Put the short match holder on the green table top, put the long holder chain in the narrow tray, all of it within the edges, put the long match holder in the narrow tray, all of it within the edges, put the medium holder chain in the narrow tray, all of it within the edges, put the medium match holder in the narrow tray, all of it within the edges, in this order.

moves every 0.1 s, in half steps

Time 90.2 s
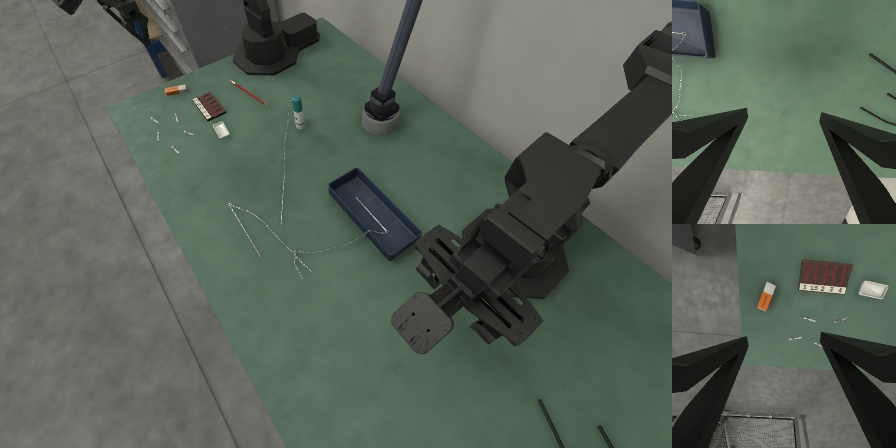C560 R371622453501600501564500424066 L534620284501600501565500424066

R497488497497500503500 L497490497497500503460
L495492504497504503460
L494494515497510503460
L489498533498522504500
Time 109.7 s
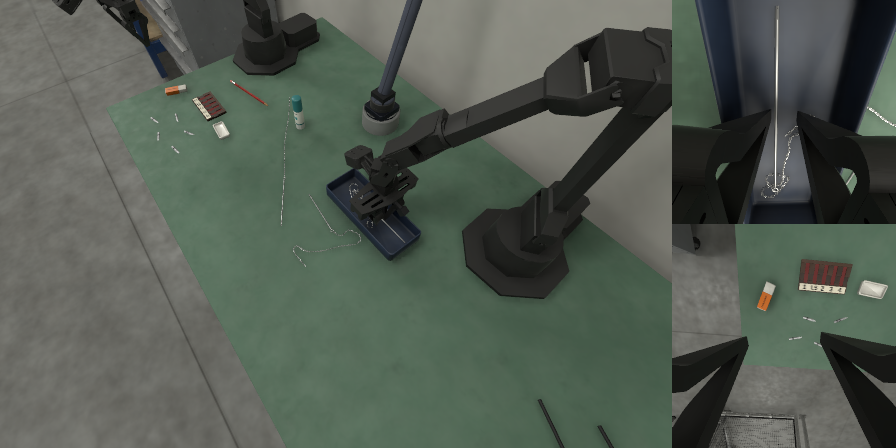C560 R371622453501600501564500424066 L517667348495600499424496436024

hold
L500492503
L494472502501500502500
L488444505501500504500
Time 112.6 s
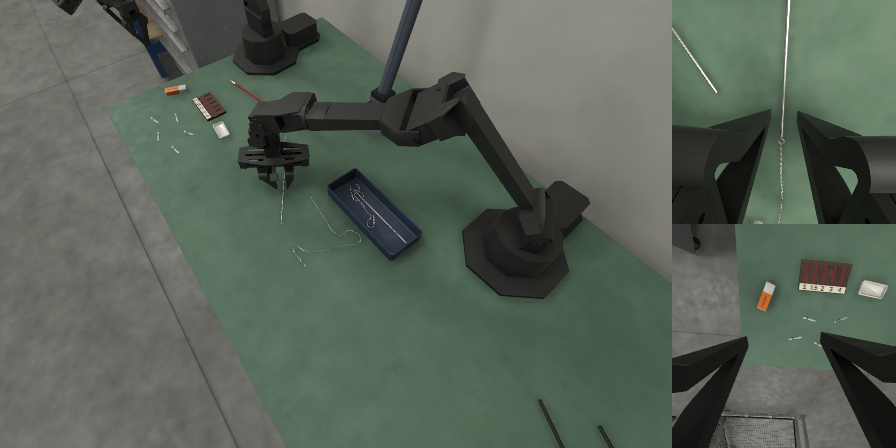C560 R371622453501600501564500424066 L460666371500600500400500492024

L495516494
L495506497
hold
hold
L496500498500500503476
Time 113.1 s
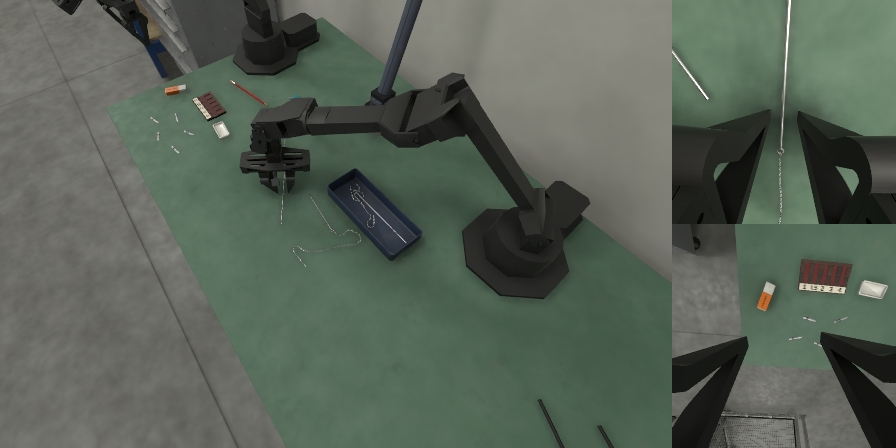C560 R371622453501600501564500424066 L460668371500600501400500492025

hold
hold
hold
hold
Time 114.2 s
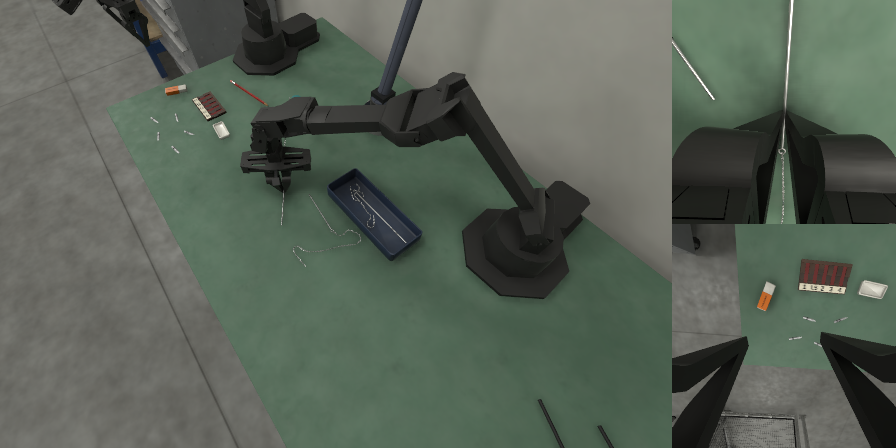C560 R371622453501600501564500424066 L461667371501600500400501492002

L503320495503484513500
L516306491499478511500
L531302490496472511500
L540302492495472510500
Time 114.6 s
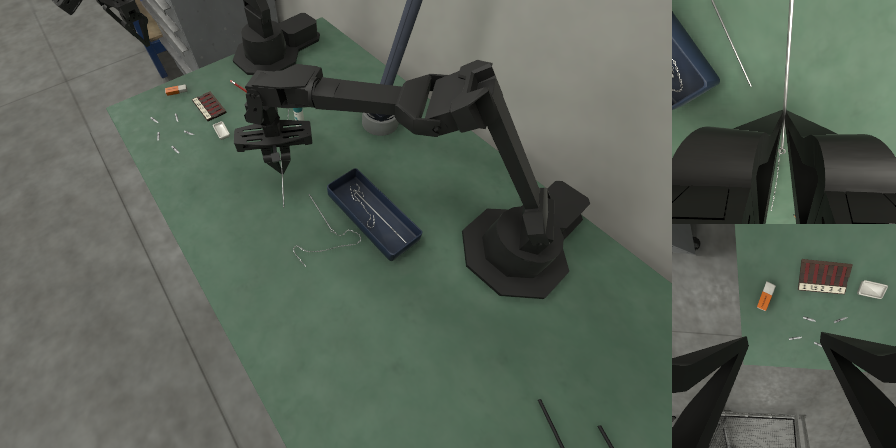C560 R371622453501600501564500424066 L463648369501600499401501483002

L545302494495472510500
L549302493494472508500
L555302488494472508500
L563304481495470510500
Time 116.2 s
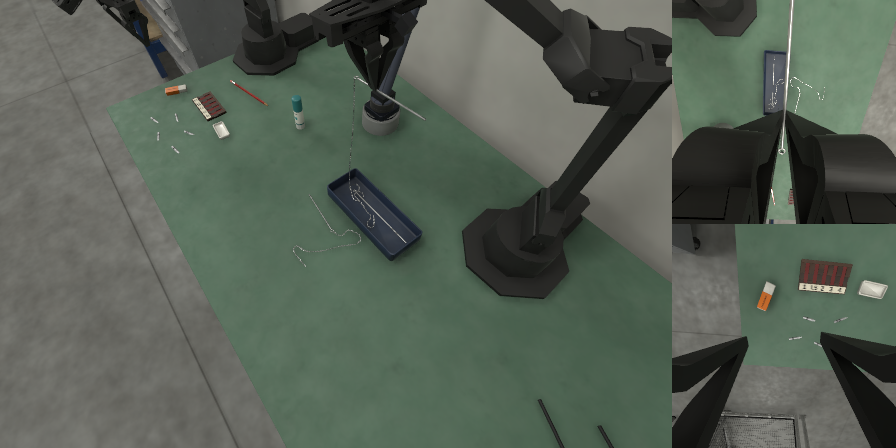C560 R371622453502600501564500424066 L509580349505599490425498434002

L557480465
L551482470
L542486475
L534488479
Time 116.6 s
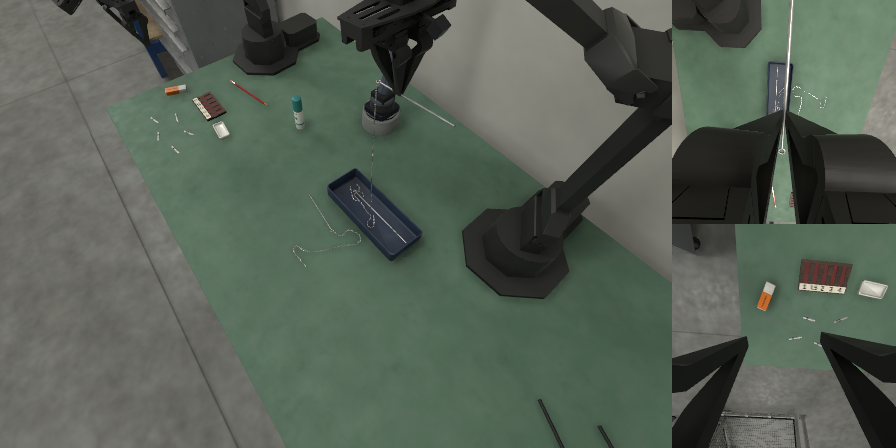C560 R371622453502600501564500424066 L516579345505599490425498434002

L527488482
L520488486
L515488490
hold
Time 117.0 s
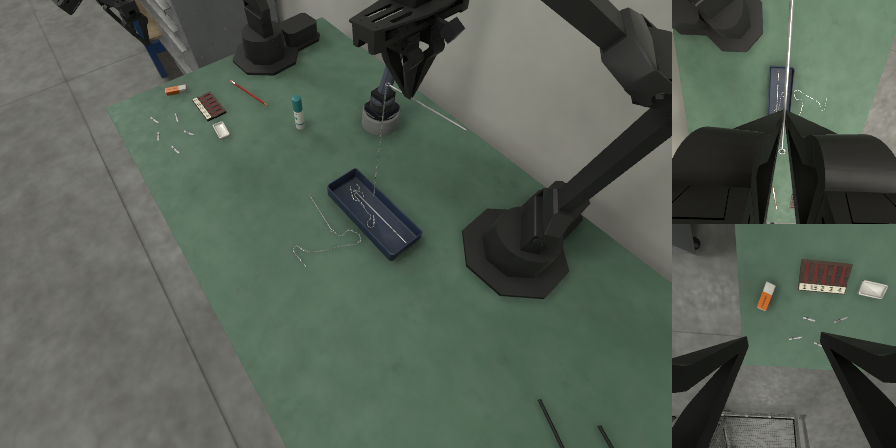C560 R371622453502600501564500424066 L519579343505599491425498434002

hold
hold
hold
hold
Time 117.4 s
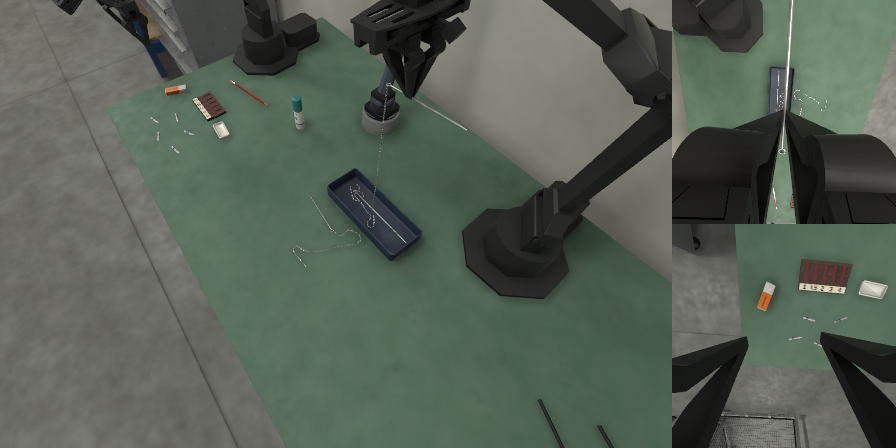C560 R371622453502600501564500424066 L519579343505599491425498434002

hold
L509500495502502506500
L509514495
L510538497
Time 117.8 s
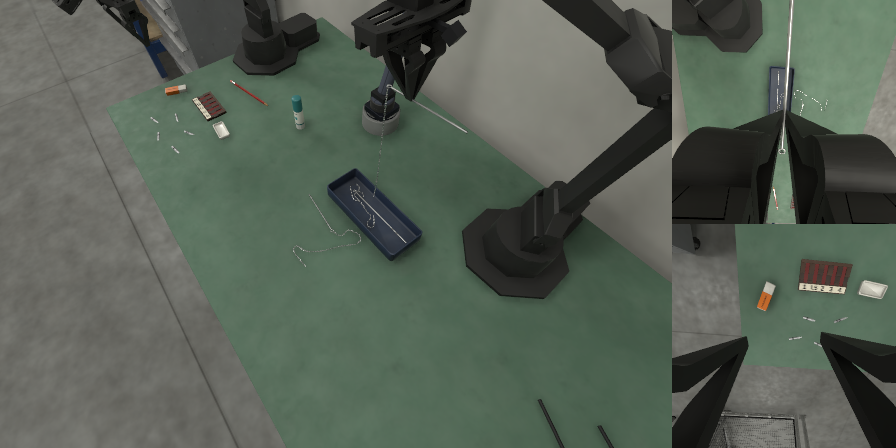C560 R371622453502600501564500424066 L519580343505599491424497435002

L509562498
L504584502
L500602506501498502500
L493612514500498500500
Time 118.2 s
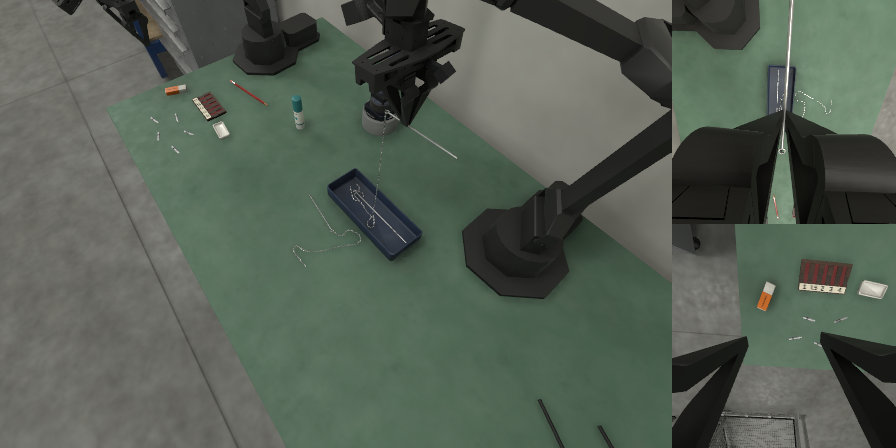C560 R371622453502600501564500424066 L519593343505599491424498435002

L488616520499500498500
L481618527500502497500
L473622530500502497500
L469624531500500497500
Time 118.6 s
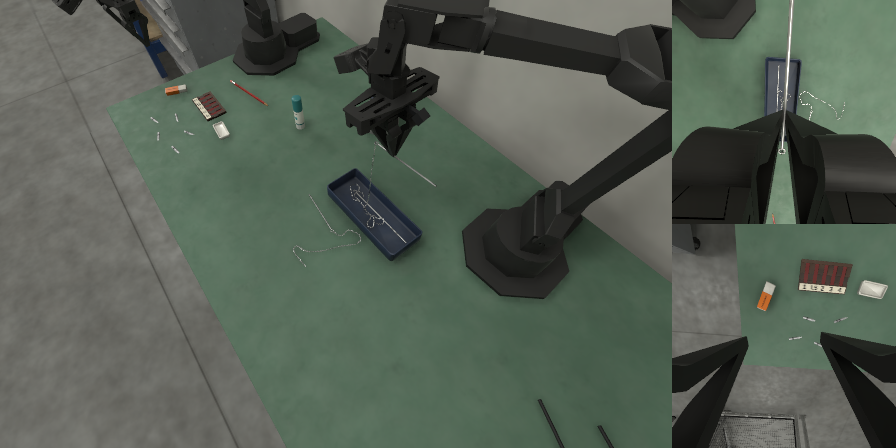C560 R371622453502600501564500424066 L517612346507599490424499435002

L469620534
L472618535499500498500
L476616533
L479616528
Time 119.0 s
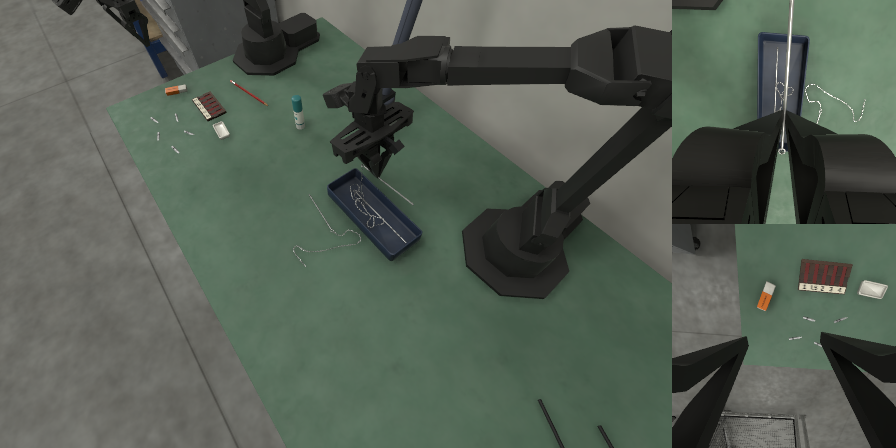C560 R371622453502600501564500424066 L512632351509599489425500434002

L483616523
L486612514505500503500
L489608509511500507500
L493596504513500510500
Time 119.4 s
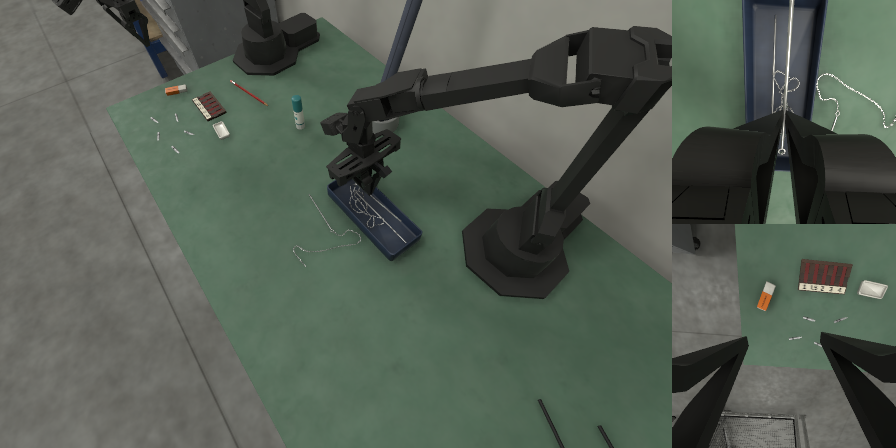C560 R371622453502600501564500424066 L510650354508599491424501435002

L494584500513498512500
L496568498512498511500
L496554501511498509500
L497538500
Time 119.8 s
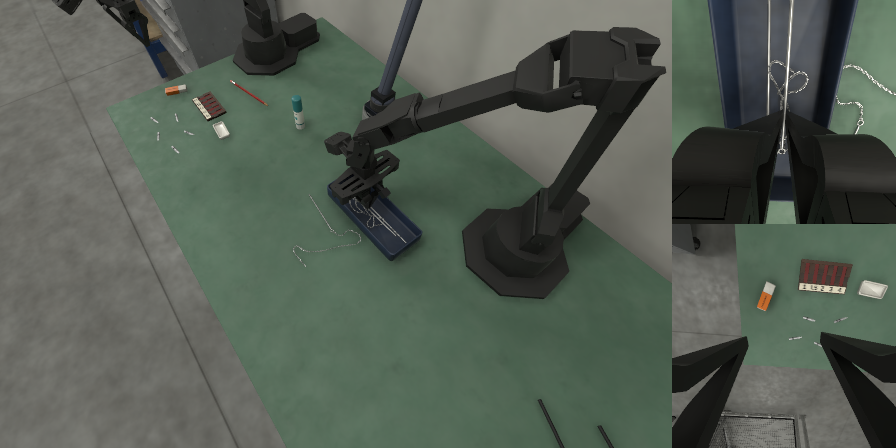C560 R371622453502600501564500424066 L509662354504600497425501434002

L497524500505498506500
hold
L497504500503500503500
hold
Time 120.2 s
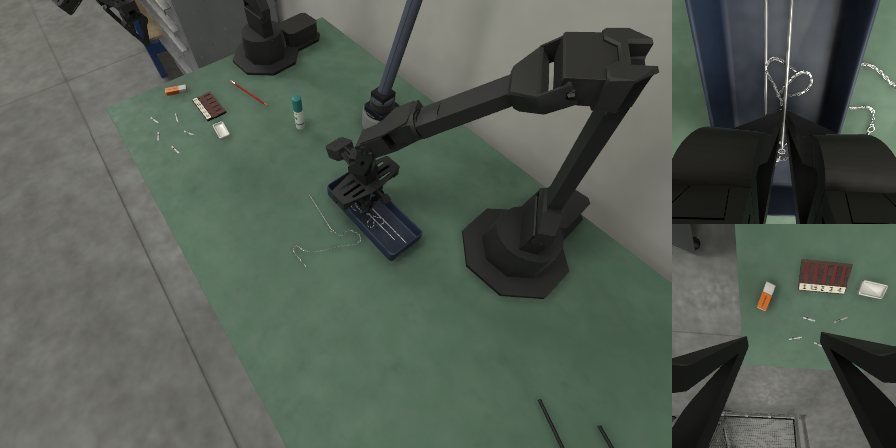C560 R371622453502600501564500424066 L509666354501600499425501434002

hold
L497498497501500502520
hold
hold
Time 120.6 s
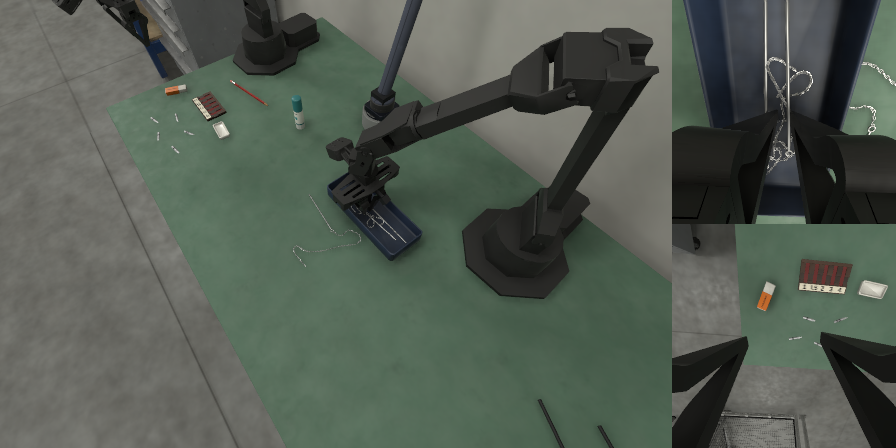C560 R371622453502600501564500424066 L509666354501600500425501434016

L497498497
hold
hold
L496496498
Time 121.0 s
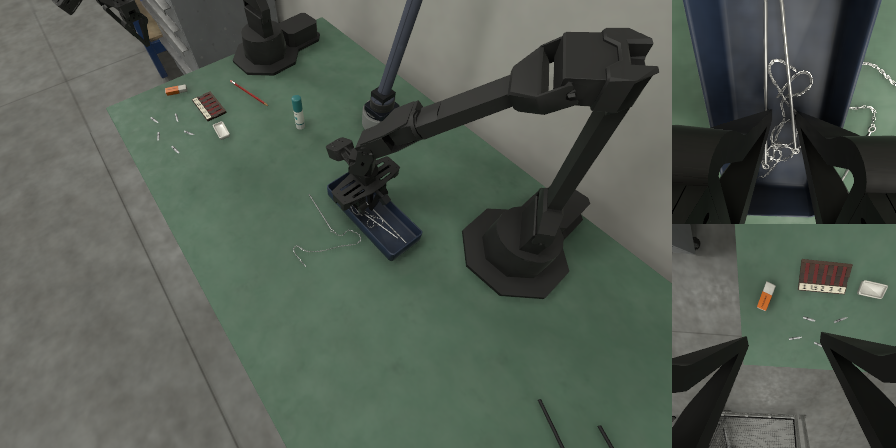C560 R371622453502600501564500424066 L509666354501600500425501434022

L493478498500498503500
L489454499
L487424500501498504500
L484396503
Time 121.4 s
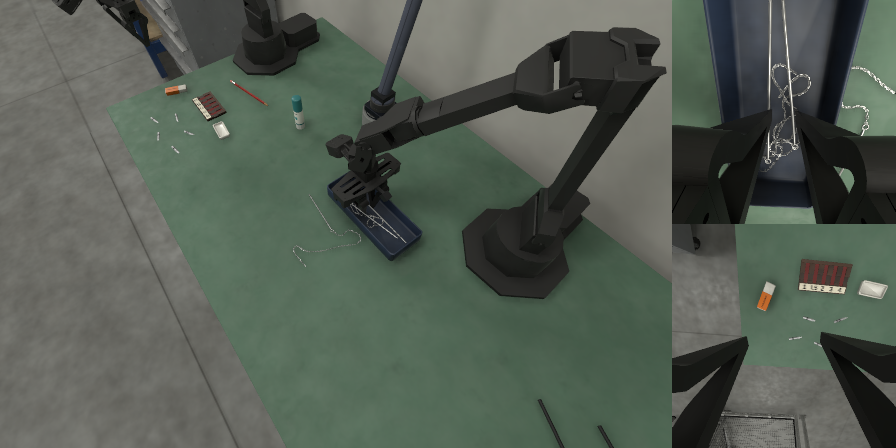C560 R371622453502600501564500424066 L510664354503600499425502434022

L484372503
L487360500
L489358499
L492366499
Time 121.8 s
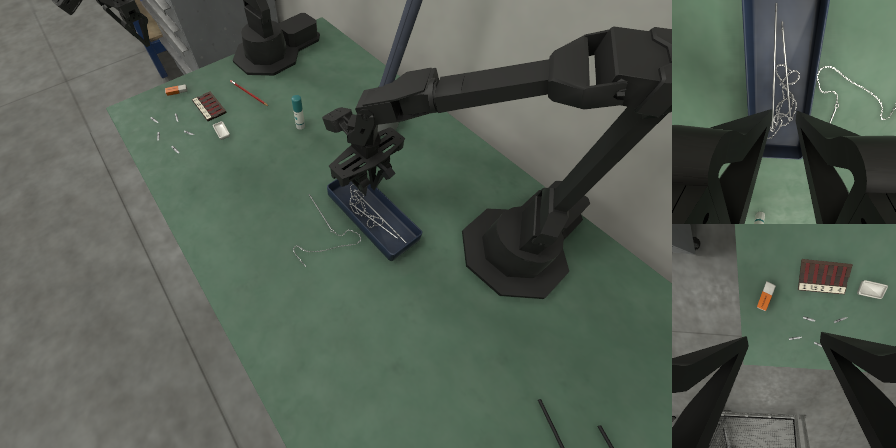C560 R371622453502600501564500424066 L509644354503600499425501434022

L492388499
L493414501
L493442501
hold
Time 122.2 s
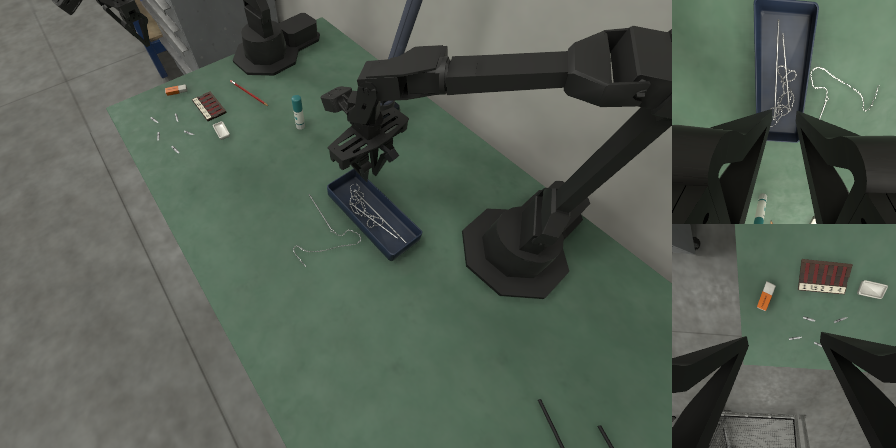C560 R371622453502600501564500424066 L510634354503600499425501434022

hold
L490474501
hold
hold
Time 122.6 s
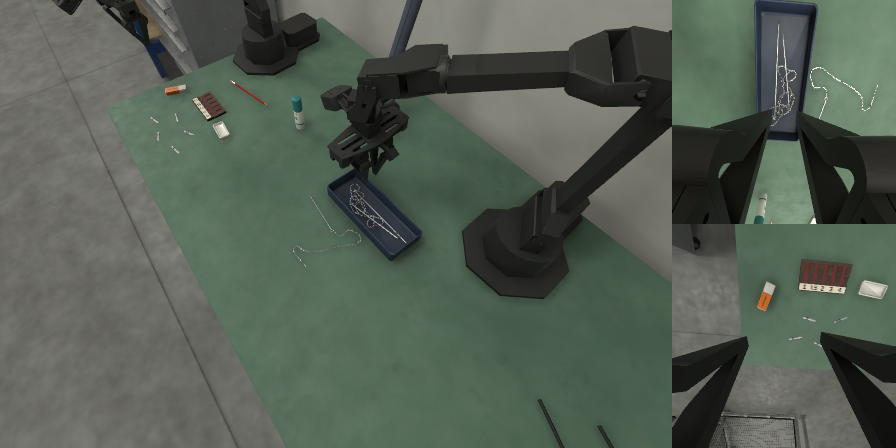C560 R371622453502600501564500424066 L509634354503600499425501434022

hold
hold
hold
hold
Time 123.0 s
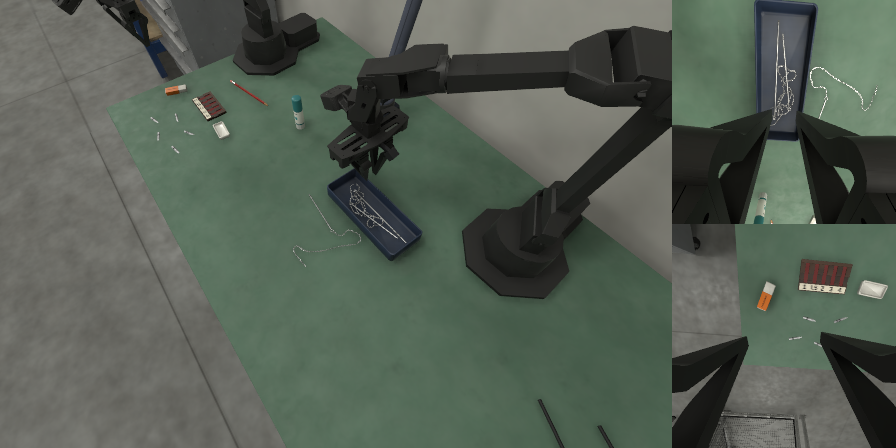C560 R371622453502600501564500424066 L509633354503600499425501434022

hold
hold
hold
hold
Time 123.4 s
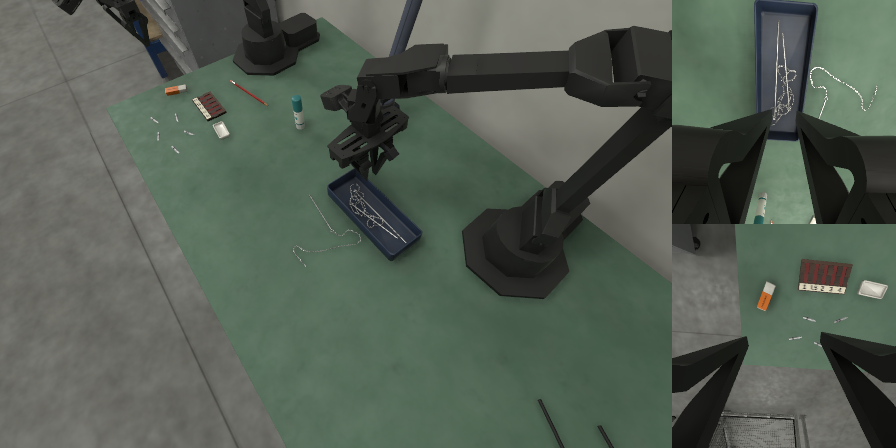C560 R371622453502600501564500424066 L509633354503600499425501434022

done
